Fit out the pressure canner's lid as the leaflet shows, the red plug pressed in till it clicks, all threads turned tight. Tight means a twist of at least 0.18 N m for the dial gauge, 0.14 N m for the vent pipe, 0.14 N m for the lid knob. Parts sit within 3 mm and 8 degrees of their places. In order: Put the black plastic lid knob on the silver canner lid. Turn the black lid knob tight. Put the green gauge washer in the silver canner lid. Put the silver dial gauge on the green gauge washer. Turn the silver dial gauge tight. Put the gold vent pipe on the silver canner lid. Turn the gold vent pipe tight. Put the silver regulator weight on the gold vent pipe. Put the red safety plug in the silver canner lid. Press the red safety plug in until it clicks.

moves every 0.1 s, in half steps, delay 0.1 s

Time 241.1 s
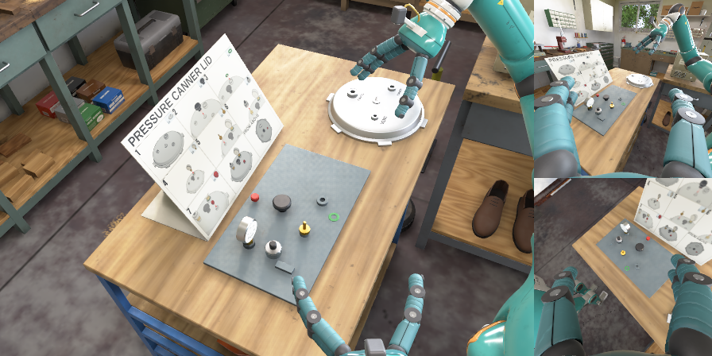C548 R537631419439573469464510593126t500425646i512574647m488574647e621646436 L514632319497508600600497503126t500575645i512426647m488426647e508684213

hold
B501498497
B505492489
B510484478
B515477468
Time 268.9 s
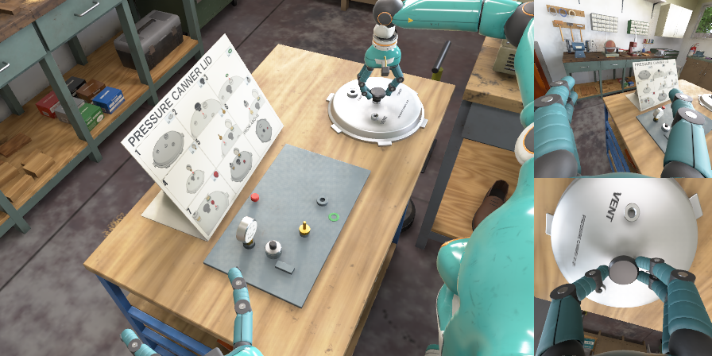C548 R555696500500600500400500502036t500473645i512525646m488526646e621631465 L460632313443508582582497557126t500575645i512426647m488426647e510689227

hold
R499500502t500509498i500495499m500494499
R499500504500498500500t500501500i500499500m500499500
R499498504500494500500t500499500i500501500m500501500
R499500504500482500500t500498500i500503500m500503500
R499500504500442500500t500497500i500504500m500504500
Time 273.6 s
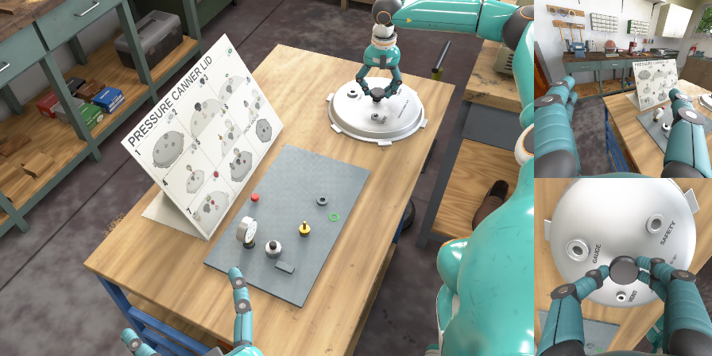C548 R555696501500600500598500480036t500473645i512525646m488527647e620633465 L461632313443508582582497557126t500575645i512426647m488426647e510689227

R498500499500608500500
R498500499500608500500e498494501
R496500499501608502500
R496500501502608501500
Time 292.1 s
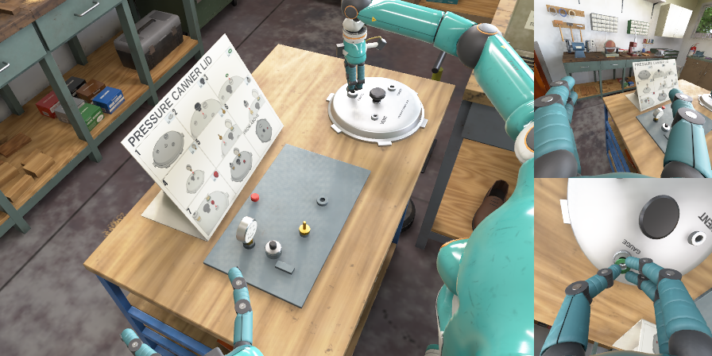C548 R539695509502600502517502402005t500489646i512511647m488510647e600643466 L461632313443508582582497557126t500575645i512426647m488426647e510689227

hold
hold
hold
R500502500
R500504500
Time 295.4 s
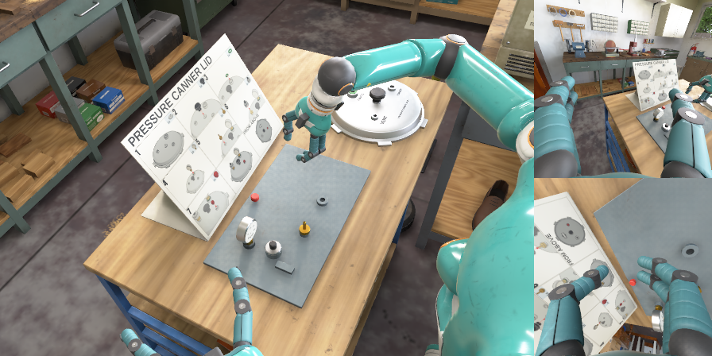C548 R496683435465592516561535429040t500471645i512528647m488528646e583646463 L460632313443508582582497558126t500575645i512426647m488426647e510689227

R431494389495476483500
R431496389495476476500
R431496389493476471500
R431498389492476467500
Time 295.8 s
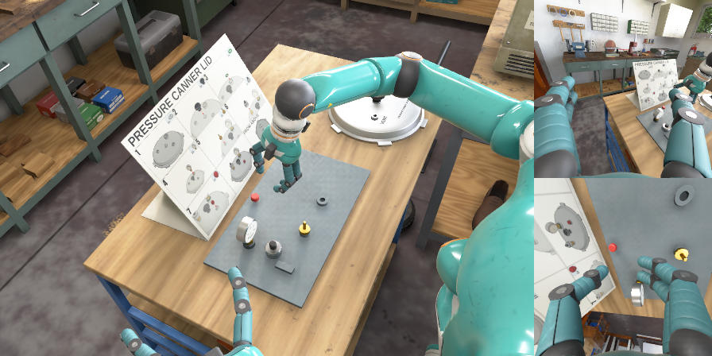C548 R481682410478597507578522441040t500471645i512528647m488528646e557647450 L460632313443508582582497558126t500575645i512426647m488426647e510689227

R442498405493478471500e411458399
R456498430496484478500e439460416
R471496459496490487500
R485500477496496493500
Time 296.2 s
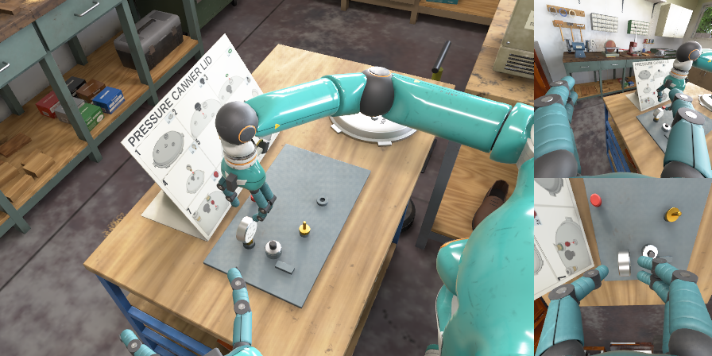C548 R470682391498600501588503453040t500471645i512528647m488528646e537640428 L460632312443508582582497558126t500575645i512426647m488426647e510689227

R493502490499498496500
hold
hold
hold
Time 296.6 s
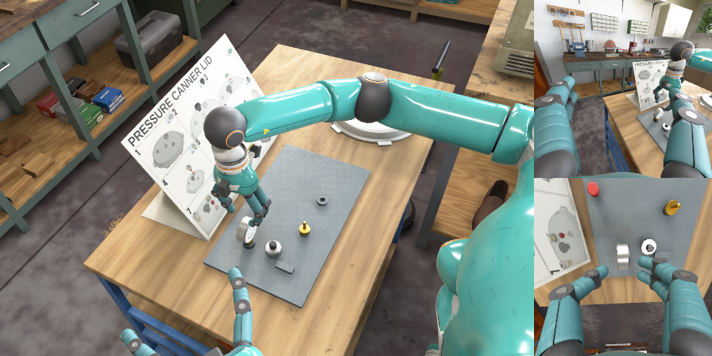C548 R469682389501600500589500454040t500471645i512528647m488528646e534639422 L460632313443508582582497557126t500575645i512426647m488426647e510689227

hold
R500512500t500505500i500495500m500495500
R500524500
R502538499t500505500i500495500
R501544498t500505500i500495500m500495500
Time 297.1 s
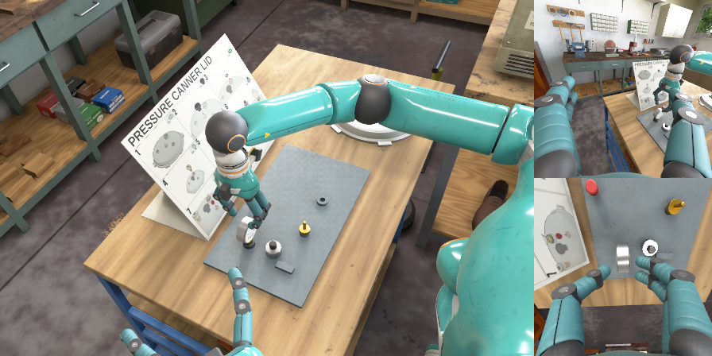C548 R469685389500600500589500454032t500475645i512524647m488524646e534640423 L460632313443508582582497557126t500575645i512426647m488426647e510689227

R499540498t500505500i500495500m500495500
R500530500t500505500i500495500
R500514500t500505500i500495500m500495500
R500504500t500505500i500495500m500495500
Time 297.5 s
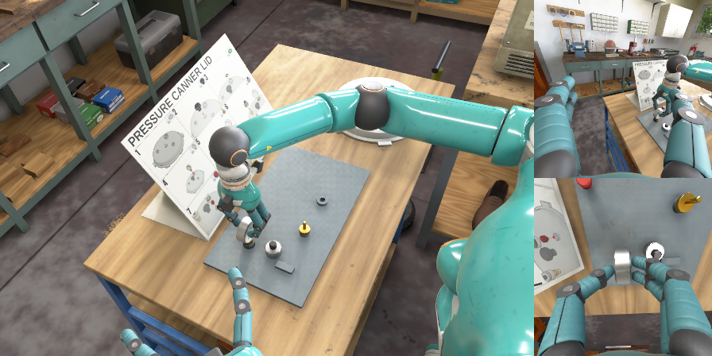C548 R469693389501600500589500454022t500480645i512519647m488519646e535645423 L460632313443508582582497557126t500575645i512426647m488426647e510689227

Rt500501500i500495500
Rt500504498i500497499m500497499
Rt500512495i500491497m500492497
Rt500521491i500486494m500486494
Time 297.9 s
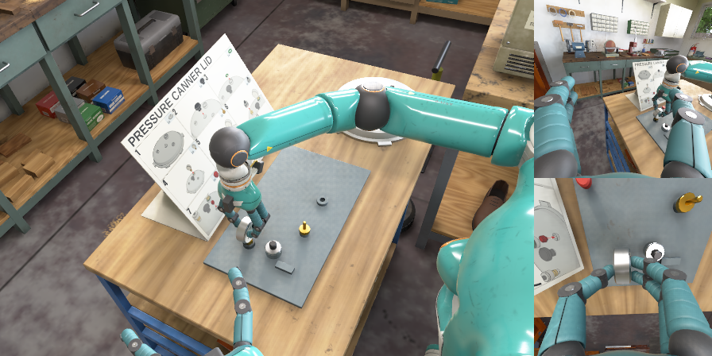C548 R469693389500600500589500454019t500481646i512517647m488517647e535645423 L460632313443508582582497557126t500575645i512426647m488426647e510689227

Rt500521490i500484493m500485494
Rt500521490i500483493m500484493
Rm500484494
Rt500520491
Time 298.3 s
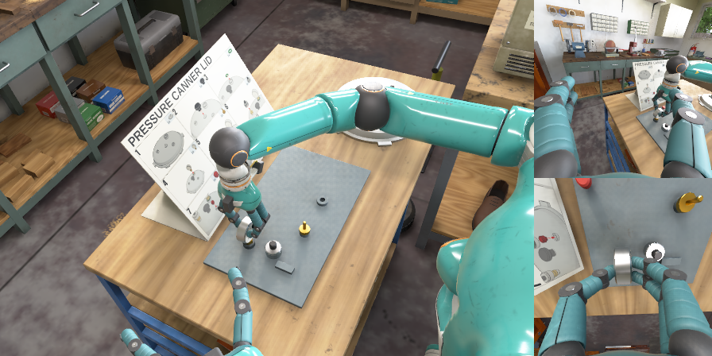C548 R469693389500600500589500454016t500483645i512516646m488516646e535645423 L460632313443508582582497557126t500575645i512426647m488426647e510689227

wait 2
R501470502
R505444509
R525436541499494502500
R548448577500488500500e547464573
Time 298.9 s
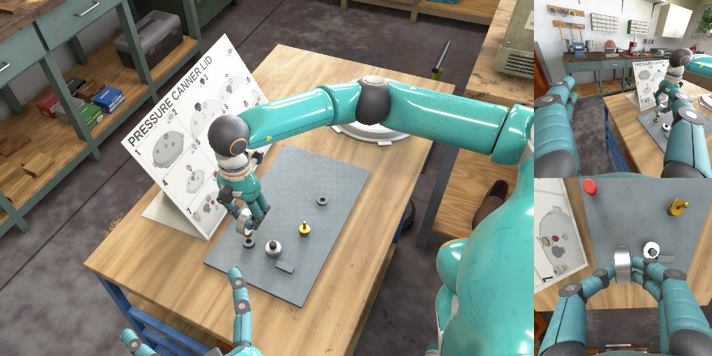C548 R470687390500600500589500454016t500483645i512516646m488516646e535642424 L460632313443508582582497557126t500575645i512426647m488426647e510689227

R562464600500484500500e565468589
R568478609499482498500
R568486609499484498500
R566486608499484498500
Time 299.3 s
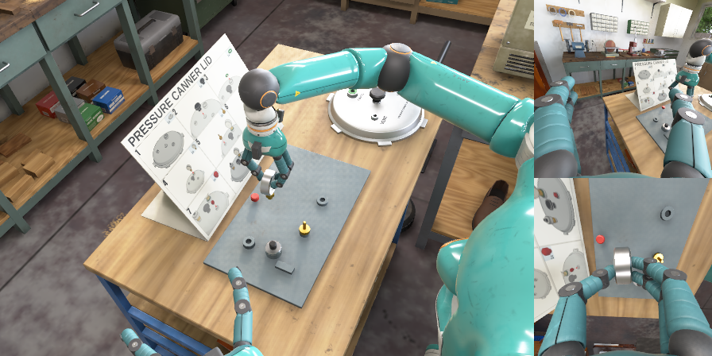C548 R484678413500600500594500466016t500483645i512516646m488516646e548636442 L460632313443508582582497557126t500575645i512426647m488426647e510690227

R569490611499482498500
R569492611499482498500
R569492611500484500500
R568494609500484500500
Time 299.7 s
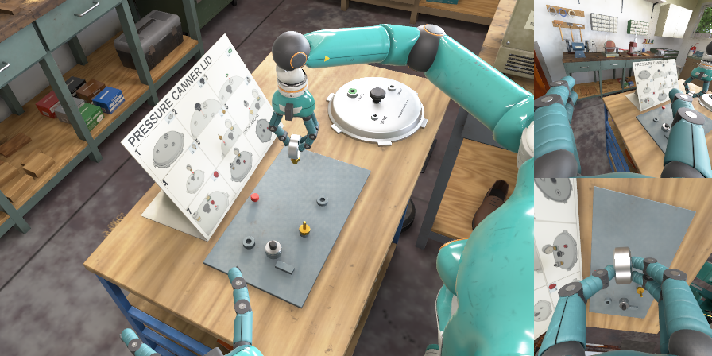C548 R499676438500600500598500478016t500483645i512516646m488516646e567635456 L460632313443508582582497557126t500575645i512426647m488426647e510690227

R568496607499484498500
R567496609499484498500
R569498611500482500500
R569500611500482500500
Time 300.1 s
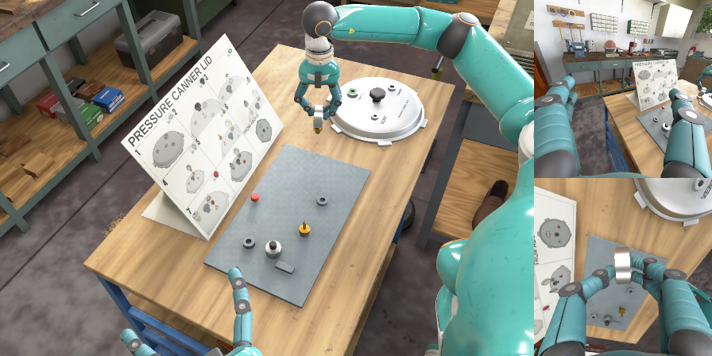C548 R514675462500600499600500491016t500483645i512516646m488516646e585634463 L460632313443508582582497557126t500575645i512426647m488426647e510690227

R569502611502482499500
R568504609502482499500
R568504609500484500500
R565504606500484500500
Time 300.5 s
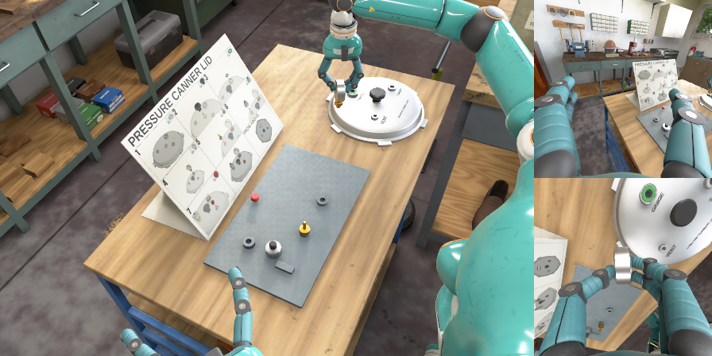C548 R529676486500600500600500504016t500483645i512516646m488516646e598633466 L460632313443508582582497557126t500575645i512426647m488426647e510690227

R553504584502486499500
R537504560502490499500
R521502533
R512500517502496499500
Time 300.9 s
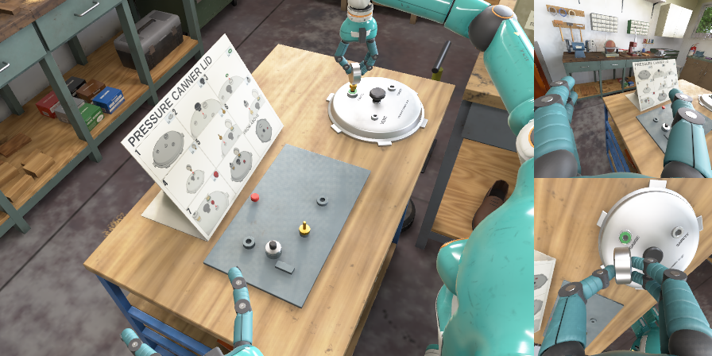C548 R539677503499600500599501513016t500483645i512516646m488516646e603632466 L460632313443508582582497557126t500575645i512426647m488426647e510690227

hold
hold
hold
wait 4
R498508513
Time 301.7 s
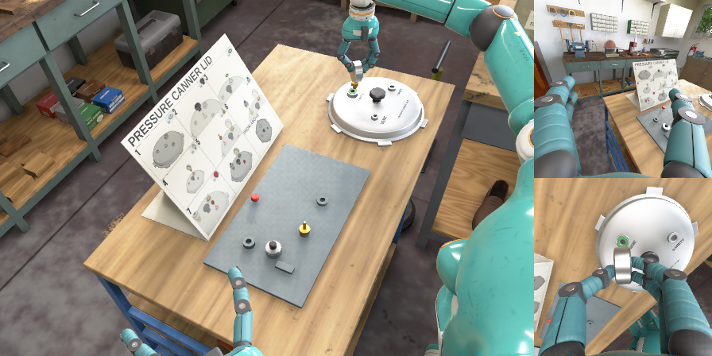C548 R540677504500600500599500514016t500483645i512516646m488516646e603632466 L460632313443508582582497557126t500575645i512426647m488426647e510690227

R497516524
R496522522
R498520515
R500514508
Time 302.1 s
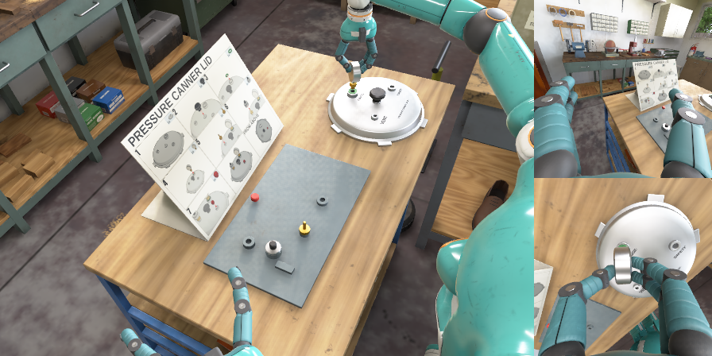C548 R539680508500600500599500514016t500483645i512516646m488516646e601634466 L460632313443508582582497557126t500575645i512426647m488426647e510690227

R499508502
R500504500
R500502500
hold
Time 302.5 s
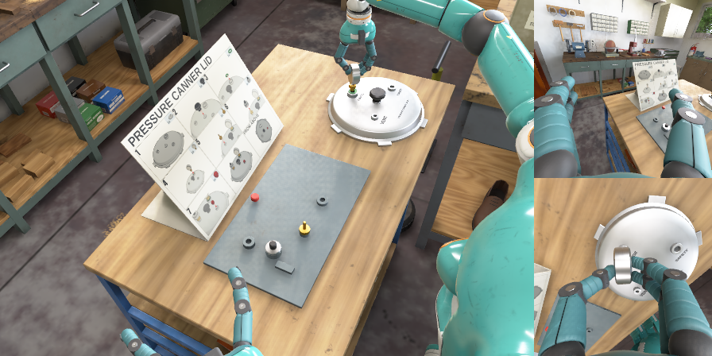C548 R539683509500600500599500514016t500483645i512516646m488516646e600635466 L460632313443508582582497557126t500575645i512426647m488426647e510690227

hold
R500502500
R500504500
R500508500
R499508498
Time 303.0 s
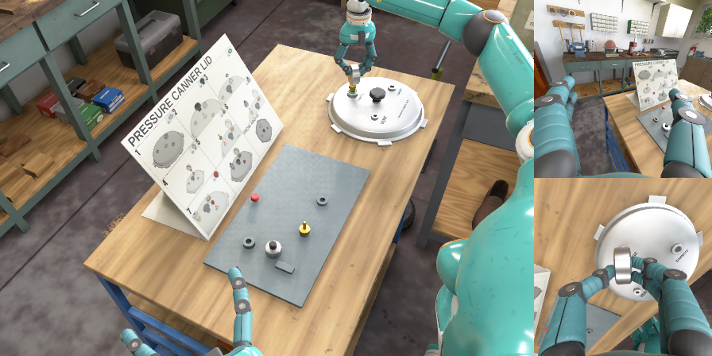C548 R539683509500600501599500514016t500483645i512516646m488516646e600635466 L460632313443508582582497557126t500575645i512426647m488426647e510690227

R501508498
R502508499
R500508500
hold
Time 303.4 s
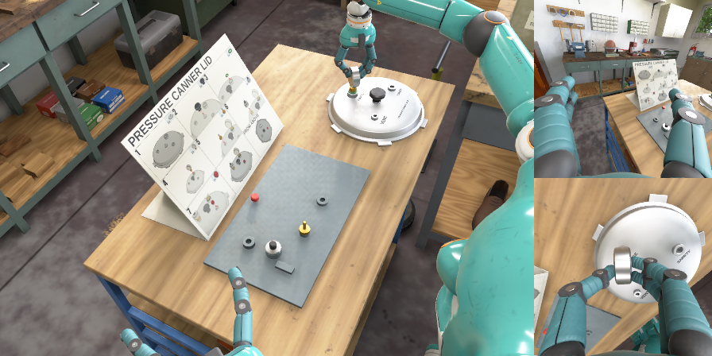C548 R540685509500600501599500514016t500483645i512516646m488516646e601636466 L460632313443508582582497557126t500575645i512426647m488426647e510690227

R500500500
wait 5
R498500501500506500500
R498500499500546500500t500517493i500485494m500485494
R498500499500590500500t500515494i500486494m500486494
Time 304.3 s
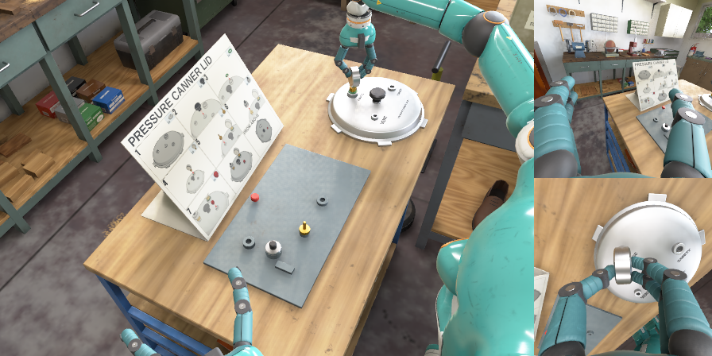C548 R540685509500600501599500512016t500483645i512516646m488517646e600636466 L460632313443508582582497557126t500575645i512426647m488426647e510690227

R498500499500608500500t500514495i500487495m500487495
R498500499500612500500i500488495m500488495
R498500499500612500500t500513496m500489496
R498500499502612499500t500513495i500489496
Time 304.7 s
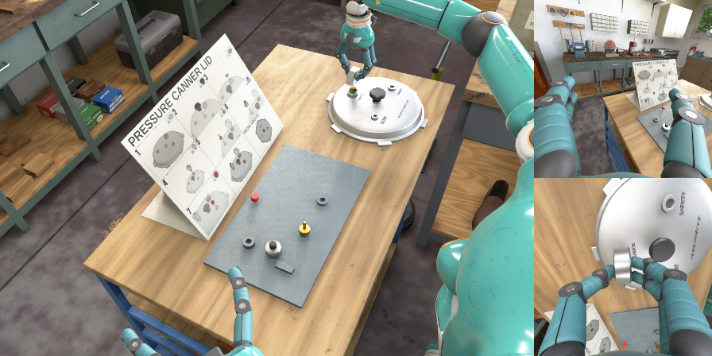C548 R539685509500600500581500441017t500483645i512516646m488516646e600636466 L461632313443508582582497557126t500575645i512426647m488426647e510690227

R498500499502614499500
R498502499502614501500t500513495
R496502499502612501500i500490496m500490496
R496500499500612500500
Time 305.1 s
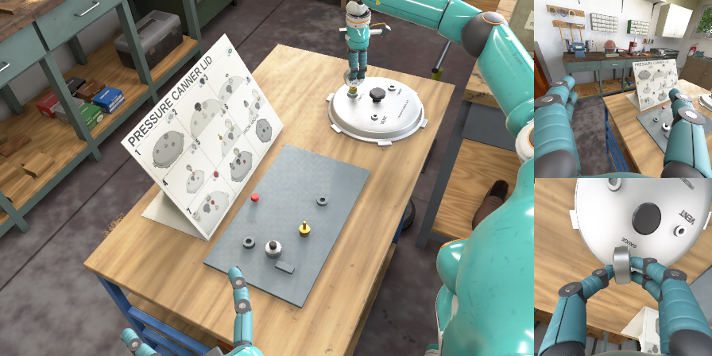C548 R539685509500600501498501400017t500482645i512516646m488516646e600636466 L461632313443508582582497557126t500575645i512426647m488426647e510690227

R496500499500612500500
R496502499500612500500
R496502499501612502500
R496500499502612501500
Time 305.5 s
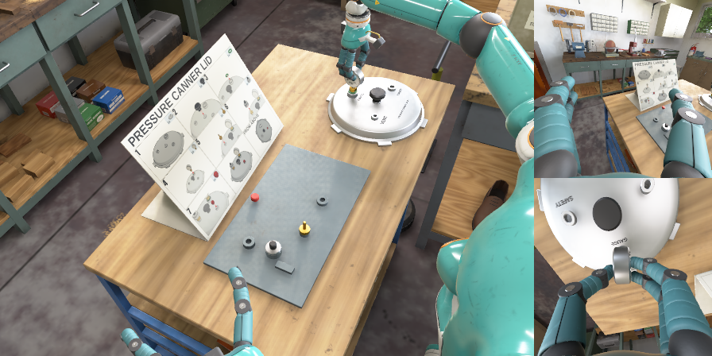C548 R539685509500600500424500435017t500482646i512516646m488516646e599636466 L461632313443508582582497557126t500575645i512426647m488426647e510690227

R496500499502612499500
R496500499500606500500
R496500499501566502500
R496500499501522502500
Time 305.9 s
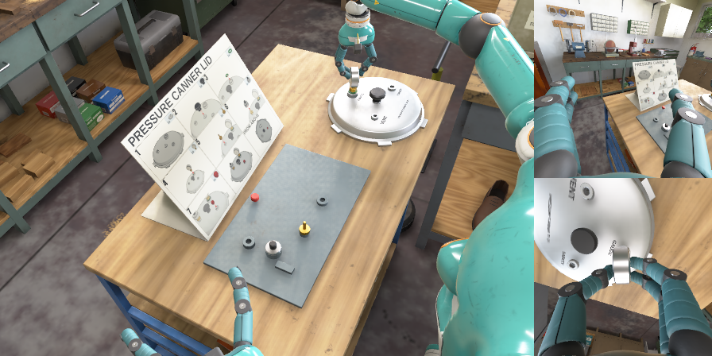C548 R539685510501600500400501503017t500482646i512516646m488516646e599636466 L461632313443508582582497557126t500575645i512426647m488426647e510690227

hold
hold
R500500500500500500500
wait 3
R500500500500500500500
hold
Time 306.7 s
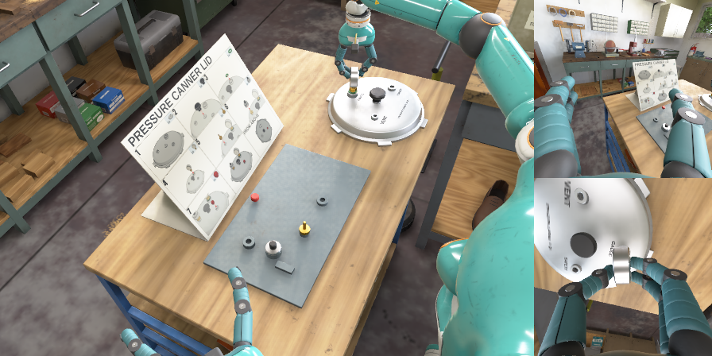C548 R539685510501600500401501513017t500482645i512516646m488516646e599636466 L460632313443508582582497557126t500575645i512426647m488426647e510690227

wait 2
R498500499500498500500t500509497i500494498m500494498
R496500499501496502500t500503499i500498499m500498499
R496492499t500499500i500501500m500501500
R498484499500494500500t500498500i500502500m500503500
R498476499500474500500t500497500i500504500m500504500
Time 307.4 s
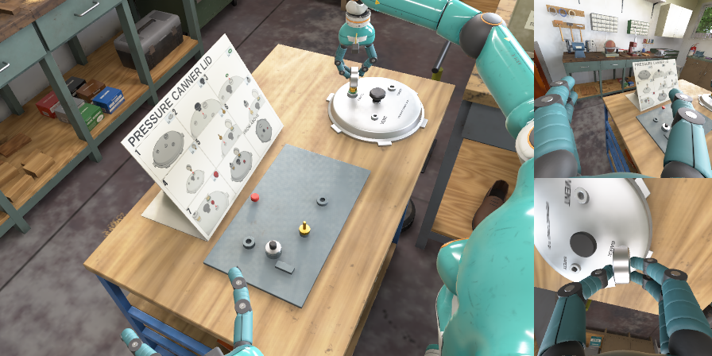C548 R539685510500600500401500512019t500480646i512516646m488516646e599636466 L461632313443508582582497557126t500575645i512426647m488426647e510690227

R499476498498450501500t500497499i500505500m500505500
R502484499498422501500t500496499i500506500m500505500
R502494499500396500500t500497499
R502498499500384500500t500499500m500503501
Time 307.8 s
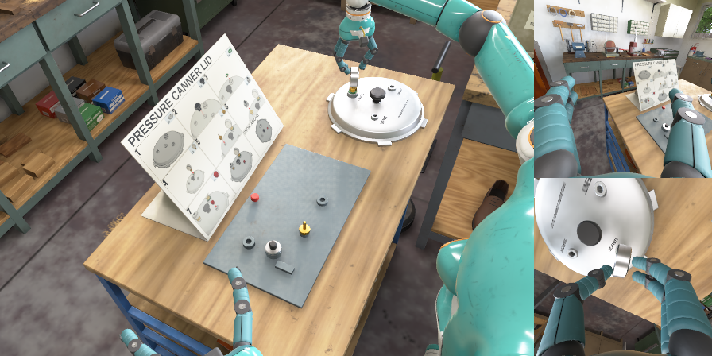C548 R539680509500600500403500475028t500476645i512521646m488521646e598635466 L460632313443508582582497557126t500575645i512426647m488426647e510690227

R500500500498384499500
R500502500498384499500
R500502500500382500500
R500500500500382500500
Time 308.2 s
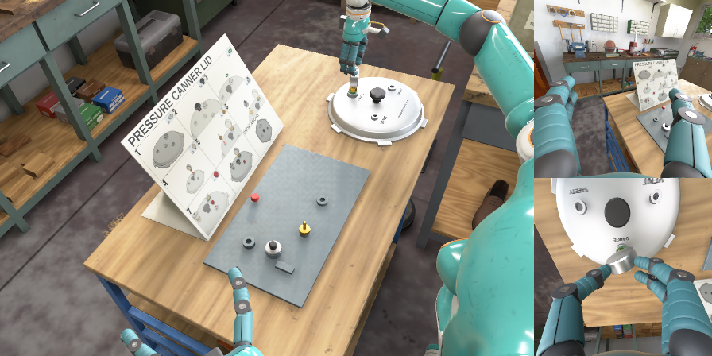C548 R539680509500600500458500409032t500475645i512524646m488524647e598635466 L460632313443508582582497557126t500575645i512426647m488426647e510690227

R500500500498382501500
R500500500498382501500
R500500500500384500500
R500502500500382500500
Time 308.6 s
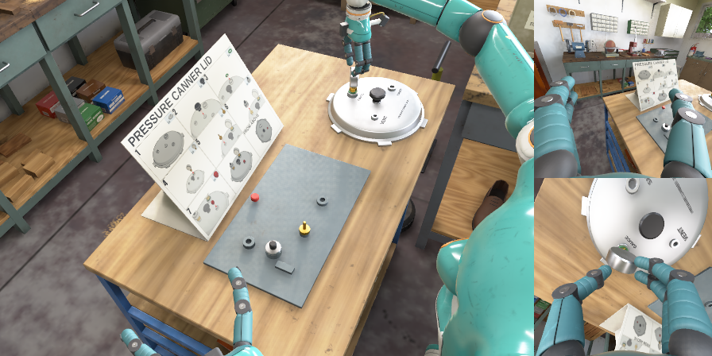C548 R539680509500600500545500410032t500475645i512524646m488524647e599635466 L460632313443508582582497557126t500575645i512426647m488426647e510690227

R500506500498386499500
R500510500498402499500
R500514500500422500500
R500510500500456500500
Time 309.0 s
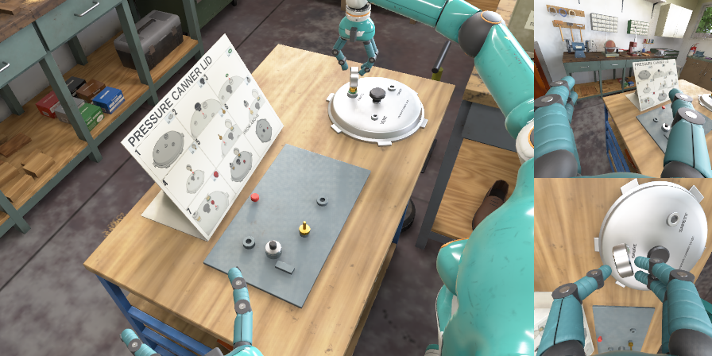C548 R539681509500600499596499472032t500475645i512524646m488524647e598635466 L460632313443508582582497557126t500575645i512426647m488426647e510690227

hold
R500500500
hold
R500502500501500502500t500504500i500497501m500495500
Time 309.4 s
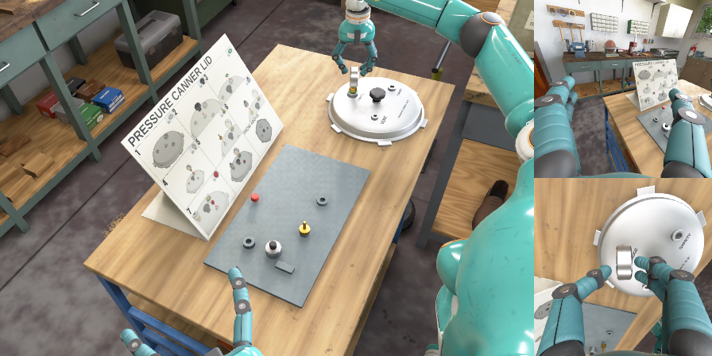C548 R539682509501600500600499492032t500475645i512524646m488524647e599636466 L460632313443508582582497557126t500575645i512426647m488426647e510690227

R500508500501496502500t500505500i500496501m500494500
R500514500500496500500i500496500
R500514500t500505500i500494500m500494500
R500508500500508500500t500505500i500494500m500494500
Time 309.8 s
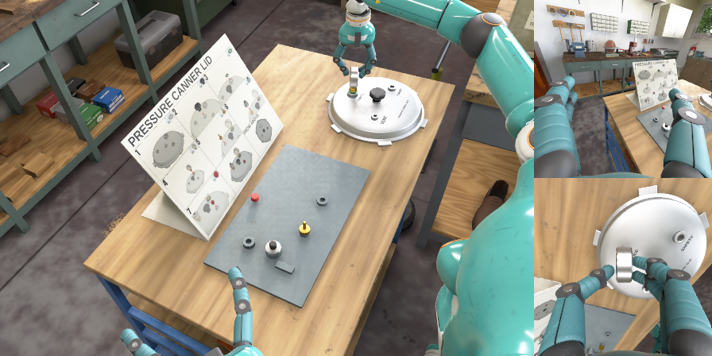C548 R539684509500600500600500493023t500480645i512521647m488519647e599636466 L460632313443508582582497557126t500575645i512426647m488426647e510690227

R500502500500550500500t500505500i500499500m500499500
R498502501502594499500t500501500i500498499m500498499
R498502499502614499500t500505498i500496498m500493498
R498500499502618501500t500510496i500491497m500488496
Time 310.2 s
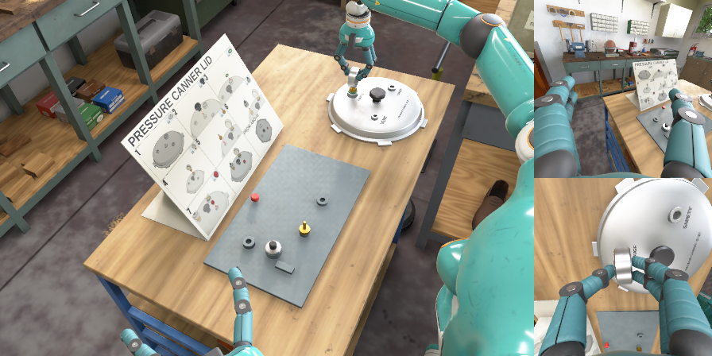C548 R539685509500600500585500448020t500482646i512519647m488519647e599637466 L460632313443508582582497557126t500575645i512426647m488426647e510690227

R500500500501618502500t500513494i500490496m500486495
R500500500500618500500t500512495i500491497
R498500501502618499500t500513495
R498500499502618499500
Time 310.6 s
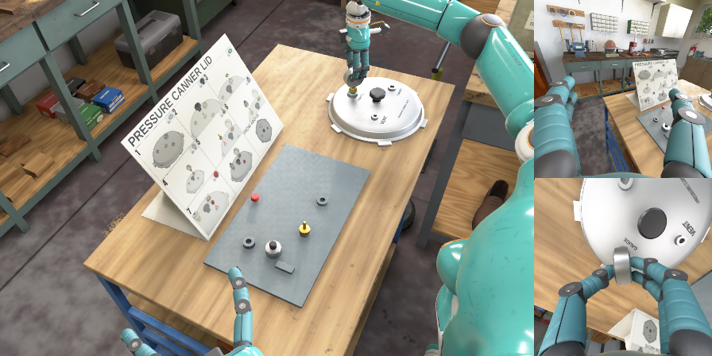C548 R539685509500600500513500401017t500483645i512517646m488517647e599637466 L460632313443508582582497557126t500575645i512426647m488426647e510690227

R499500498502618501500
R499500498500618500500e500494500
R499500498500620500500
R498500499502618499500
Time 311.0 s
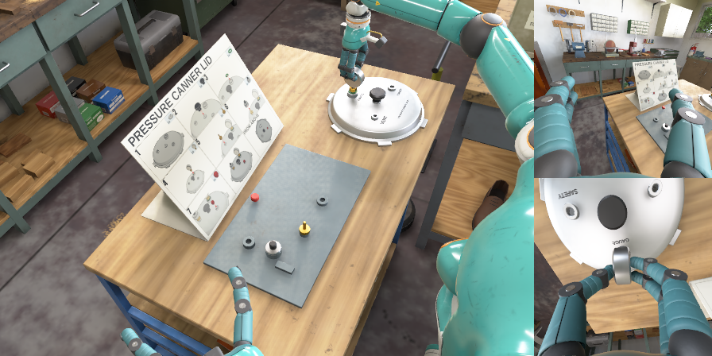C548 R539685509500600500430500428017t500482645i512516646m488517647e599637466 L460632313443508582582497557126t500575645i512426647m488426647e509690227

R498500499502618499500
R499500498501610502500
R497500497501568502500
R497500497500524500500
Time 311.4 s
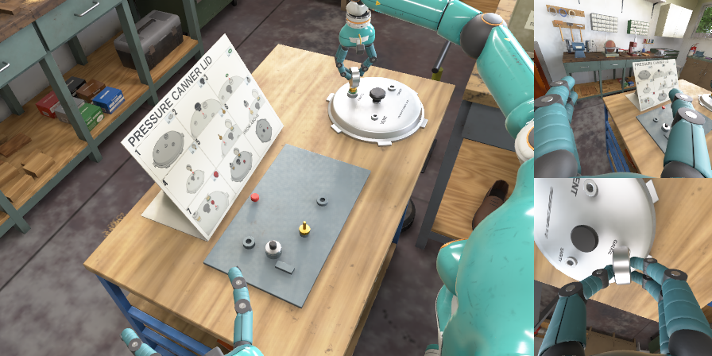C548 R539685510500600500400500502017t500482645i512516646m488517647e600637466 L461632313443508582582497557126t500575645i512426647m488426647e509690227

hold
hold
R500500500500500500500
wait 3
R500500500
hold
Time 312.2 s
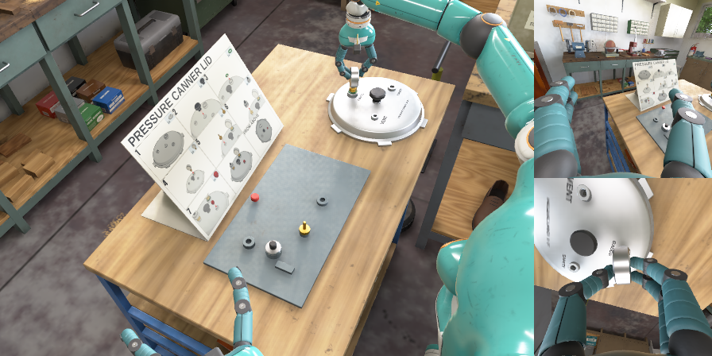C548 R539685510500600500400500507017t500482645i512516646m488517647e599637466 L460632313443508582582497557126t500575645i512426647m488426647e509690227

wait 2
Ri500493498m500489496
R498500499t500506497i500497499m500495498
R497498497500498500500t500499500i500501500m500501500
R497490497500496500500t500498500i500502500m500502500
R497482497500492500500t500498500i500503500m500503500
R498476499500474500500t500497500i500504500m500504500
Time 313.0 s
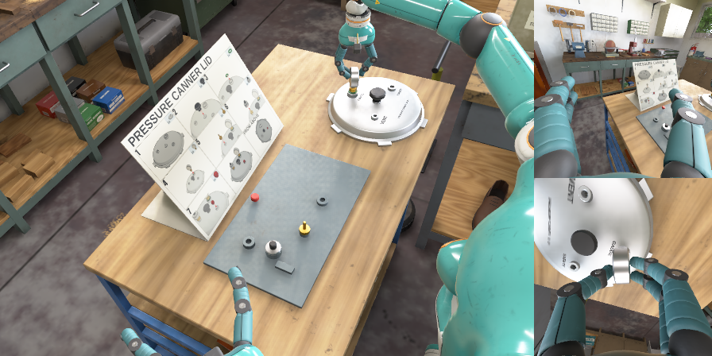C548 R539684509500600500400500505021t500479646i512518646m488518647e599636466 L460632313443508582582497557126t500575645i512426647m488426647e509690227

R500476500500452500500t500496500i500505500m500506500
R500486500498420501500t500496499
R501494502498396501500i500503501m500503500
R500498500498384501500t500499500
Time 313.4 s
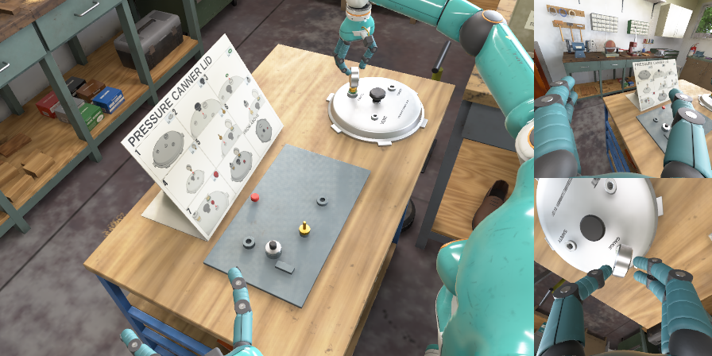C548 R539680509500600500409500459031t500475645i512522646m488523647e599635466 L460632313443508582582497557126t500575645i512426647m488426647e509690227

R500500500499382498500i500501500
R500502500499382498500
R500500500498382501500
R502500499498384501500
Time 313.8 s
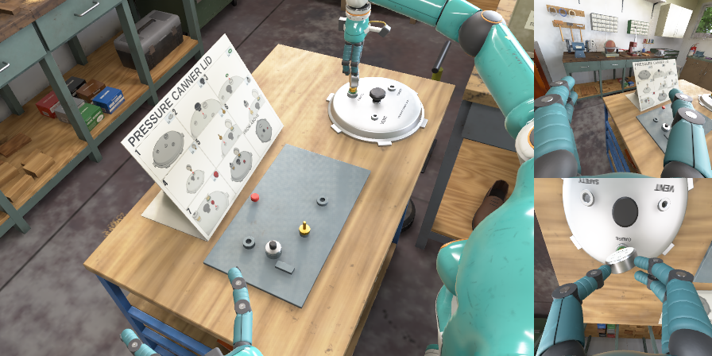C548 R539680509500600500474500403032t500475646i512523646m488524647e598635466 L460632313443508582582497557126t500575645i512426647m488426647e509690227

R502500499500382500500
R500500500500382500500
R500500500498384501500
R500502500498382501500
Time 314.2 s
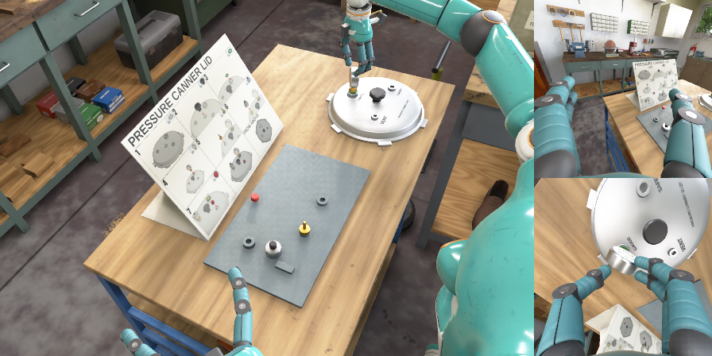C548 R539680509500600500559500419032t500475646i512523646m488524647e599635466 L460632313443508582582497557126t500575645i512426647m488426647e509690227

R500506500500384500500
R500510500500402500500
R500514500500424500500
R498510501500458500500
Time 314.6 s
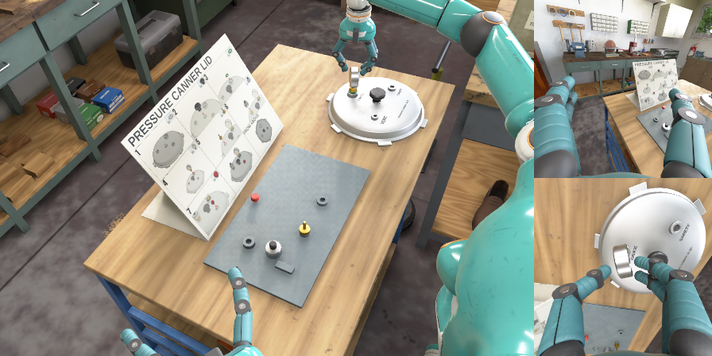C548 R539682509500600500599500485032t500475646i512523646m488524647e599636466 L460632313443508582582497557126t500575645i512426647m488426647e509690227

R500504500500486500500
R500500500
R500500500500500500500
Rt500505500i500496500m500495500
R500508500500498500500
R500516500500494500500t500506500i500496500m500494500
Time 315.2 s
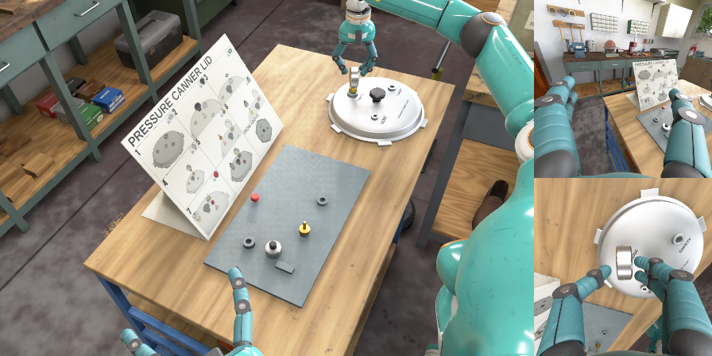C548 R539683509500600500600500498031t500475646i512523646m488523647e599636466 L460632313443508582582497557126t500575645i512426647m488426647e509690227

R500514500t500506500i500496500m500494500
R500506500500510500500t500505500i500501500m500494500
R498502501500552500500t500505500i500501500m500499500
R498502501500594500500t500503499i500498500m500496499
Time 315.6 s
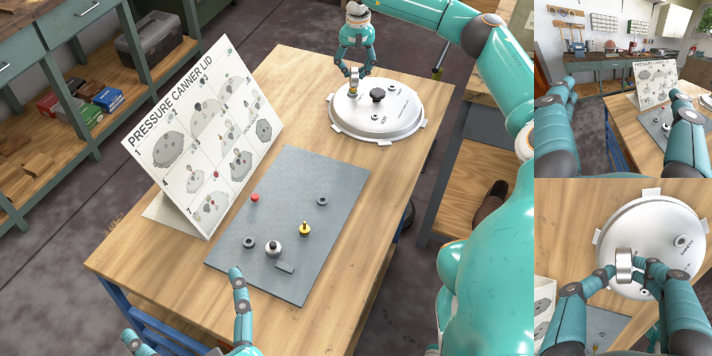C548 R539685509500600500600500497020t500482646i512520647m488518647e600637466 L461632313443508582582497557126t500575645i512426647m488426647e509690227

R500502500502614499500t500507497i500493498m500492497
R500502500502618499500t500511495i500490497m500487495
R500500500502618501500t500513494i500490497m500487495
R499500498502618501500
